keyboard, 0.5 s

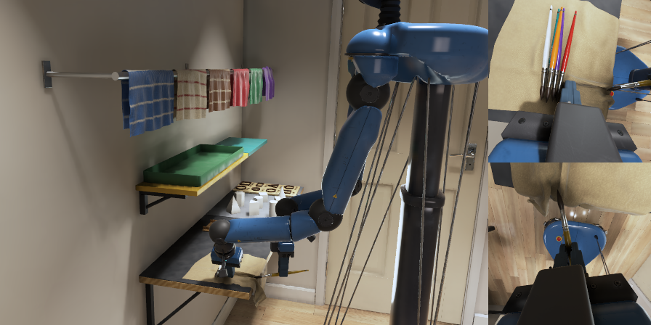R 143 684 1361, -2 100 0, -8 0 100, 10. L -33 690 1363, 13 85 50, 96 1 -27, 0. Base. Camera 1468, 0 22 98, 100 -2 0

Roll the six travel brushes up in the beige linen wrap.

R> d13 r10 w2 q1 x10 L> a4 r24 s15 k1 z15
